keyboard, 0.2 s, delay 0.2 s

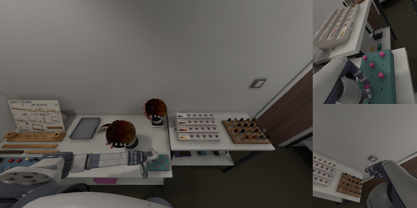R 509 81 214, 0 100 0, 23 0 97, 96, tips 15 -12 123, 21 106 124, 4 106 125, -13 107 122, -28 104 102. L -19 800 249, 4 100 2, -86 5 -50, 1, tips 16 -35 124, 16 -57 126, 7 -45 65, -10 -42 58, -22 -41 52. Base. Head 13 44. Camera 855, 0 70 72, 100 0 0

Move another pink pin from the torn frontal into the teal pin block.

L> x1
